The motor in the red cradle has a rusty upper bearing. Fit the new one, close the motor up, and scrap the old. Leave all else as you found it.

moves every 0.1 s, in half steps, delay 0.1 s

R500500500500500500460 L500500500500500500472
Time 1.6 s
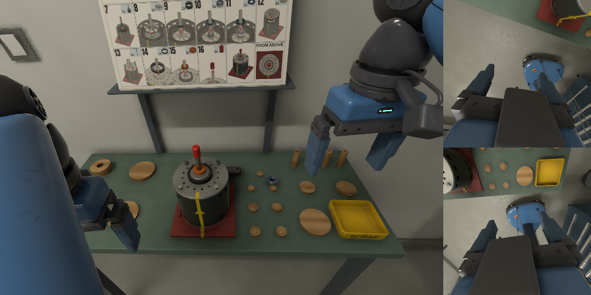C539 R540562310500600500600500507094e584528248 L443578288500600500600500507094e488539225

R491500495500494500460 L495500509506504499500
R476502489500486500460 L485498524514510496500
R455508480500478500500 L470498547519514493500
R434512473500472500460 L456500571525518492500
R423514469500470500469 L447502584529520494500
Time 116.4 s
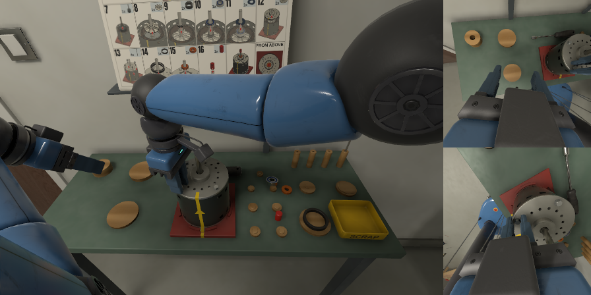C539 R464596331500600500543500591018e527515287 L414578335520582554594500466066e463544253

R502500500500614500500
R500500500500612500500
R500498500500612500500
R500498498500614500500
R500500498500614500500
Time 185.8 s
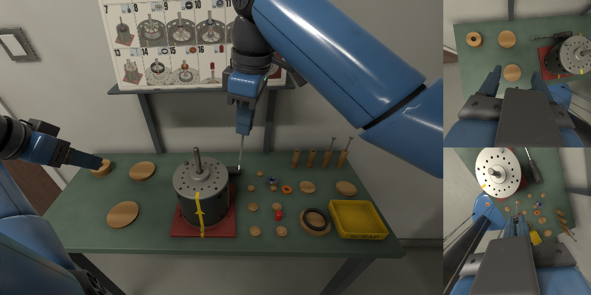C539 R505563341493599508541496591009e555532279 L414575335520582554594500466066e463541253

R594510547498544500500
R596514547498544500500
R594516549498544500500
R592518550496544499500
R592518552496546499500
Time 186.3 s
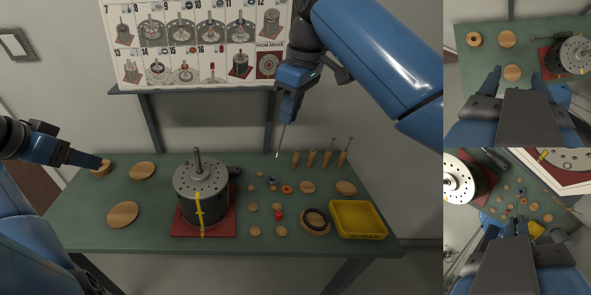C539 R531566355495600508575498566009e566534281 L414575335520582554594500466066e463541253

R589518556498546500500
R585520559498546500500
R581520561496548499500
R576522566496548499500
R566528563494546499500
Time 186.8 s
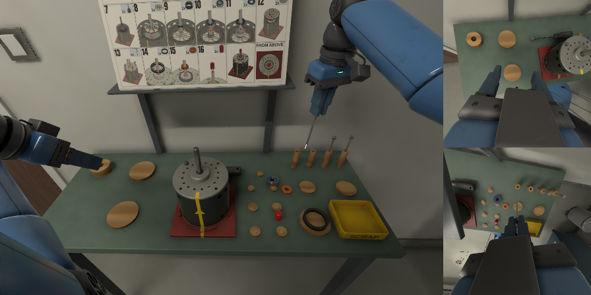C539 R555572371499600505597500525009e572531291 L414575335520582554594500466066e463541253

R552534555494542499500
R531538534496530499500
R512536512498518498500
R502522502
hold
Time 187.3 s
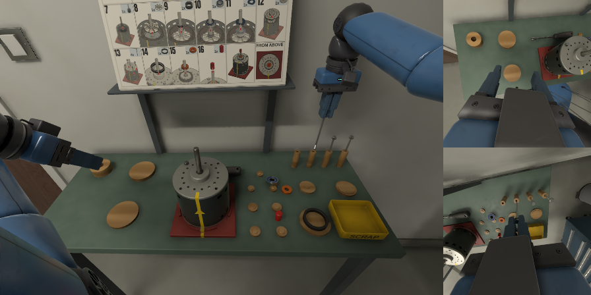C539 R565582381500600500600500496009e576525302 L414575335520582554594500466066e463541253

hold
hold
hold
hold
hold
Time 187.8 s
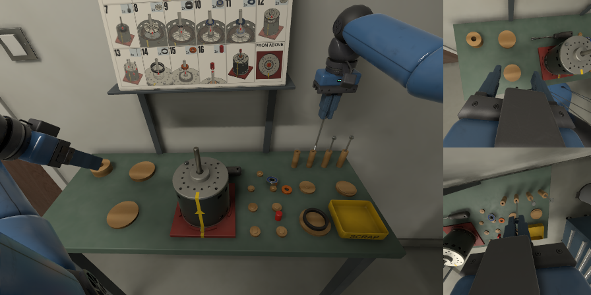C539 R565582381500600500600500496009e576525302 L414575335520582554594500466066e463541253

hold
R498506500
R496512501
hold
hold
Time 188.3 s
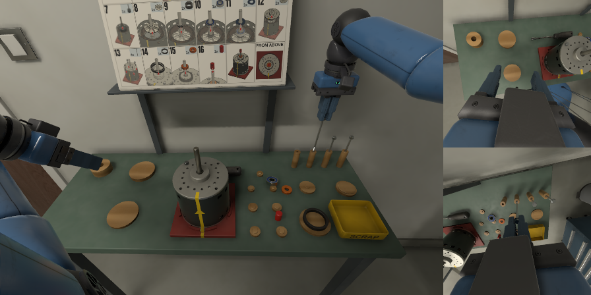C539 R565584381500600500600500497009e575524302 L414575335520582554594500466066e463541253

R500500500
hold
hold
hold
R500502500
R500508500
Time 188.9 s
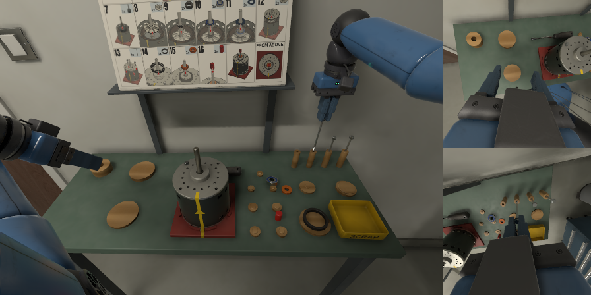C539 R565584381500600500600500497009e575524302 L414575335520582554594500466066e463541253

R502510500
R502508500
R500506498
hold
hold
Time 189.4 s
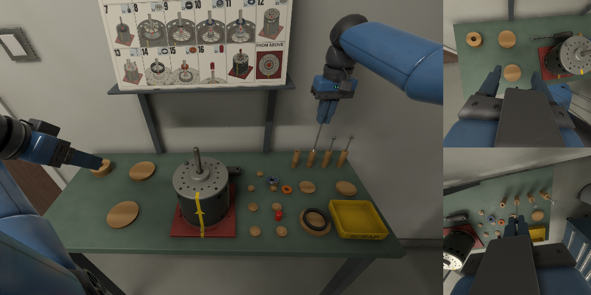C539 R565586381500600500600500497009e575524302 L414575335520582554594500466066e463541253

R500498500
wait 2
R500514500
R500530500
R500542500
R500546500
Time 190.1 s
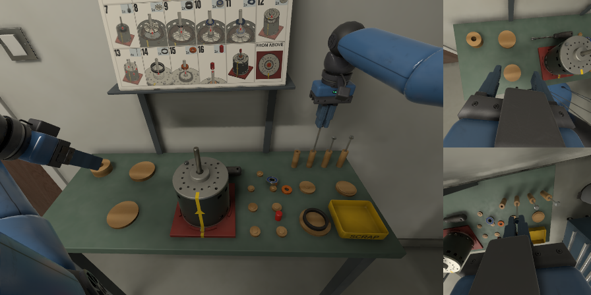C539 R565591381500600500600500497009e575524302 L414575335520582554594500466066e463541253

R500542500
R500536500
R500528500
R500518500
R500508500
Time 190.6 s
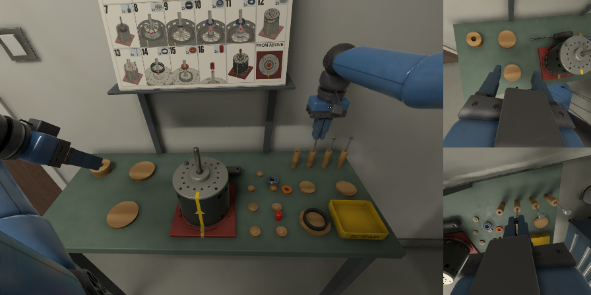C539 R565601381500600500600500497009e575522304 L414575335520582554594500466066e463541253

hold
hold
R500500500500500500514
hold
hold
hold
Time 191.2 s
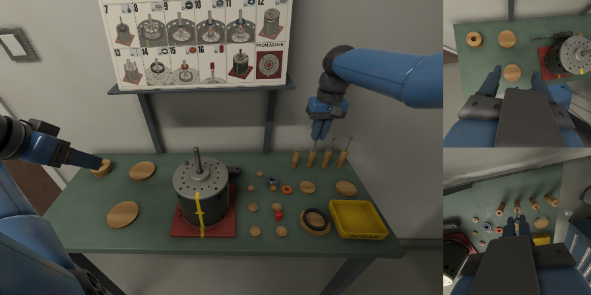C539 R565602381500600500600500497020e575522305 L414575335520582554594500466066e463541253

hold
hold
hold
hold
R502478498500502500500
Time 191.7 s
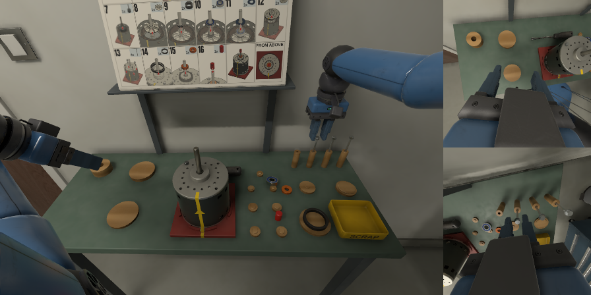C539 R565602381500600500600500497023e575522305 L414575335520582554594500466066e463541253

R499456492500506500500
R492440473500514500500
R487430451500522500500
R479428436500528500500
R470434428500532500500
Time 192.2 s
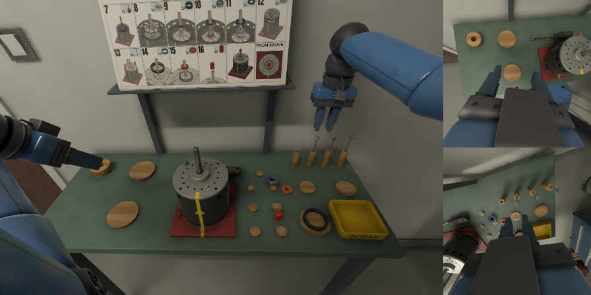C539 R563587374500600501599500483023e575528296 L414575335520582554594500466066e463541253

R455442428498536500500
R440450434498538502500
R424458446498536502500
R411468458498534500500
R405474469500532500500
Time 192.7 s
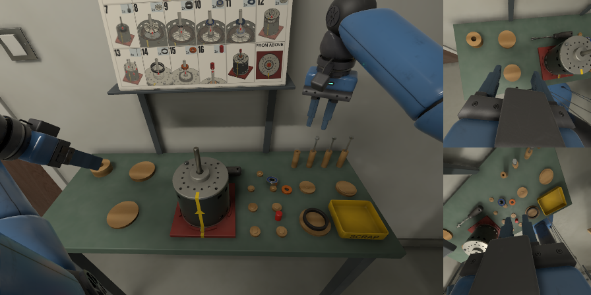C539 R547573357500600501588501452023e572535283 L414575335520582554594500466066e463541253

R400478478500530502500
R397482486498526502500
R398484490498522502500
R398484492500520502500
R396486494500518500500
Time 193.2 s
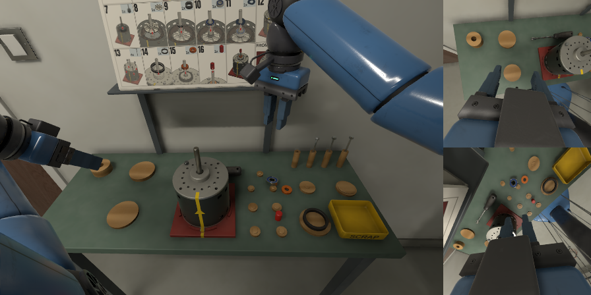C539 R519568352499600501572501431023e561531286 L414575335520582554594500466066e463541253

R397488498500518500500
R397488500500516502500
R397488500500516502500
R397490500500516502500
R397494500500516502500
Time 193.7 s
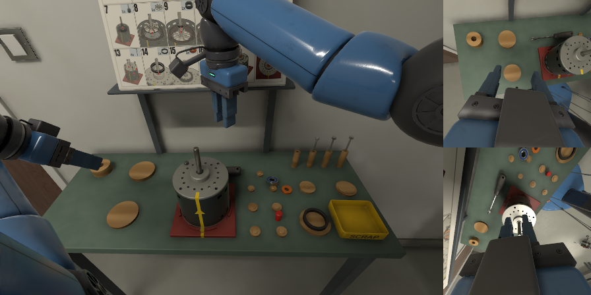C539 R490564352500600501560501420023e544521292 L414575335520582554594500466066e463541253

R399498500498516500500
R411508500498514500500
R430518502500512502500
R460526502500510502500
R484526500
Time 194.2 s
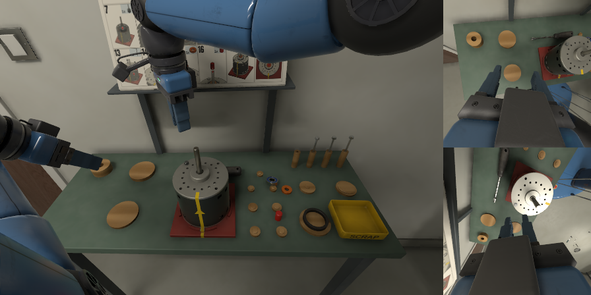C539 R466567352500600500548500412023e526502299 L414575335520582554594500466066e463541253

R498518500
hold
hold
hold
hold
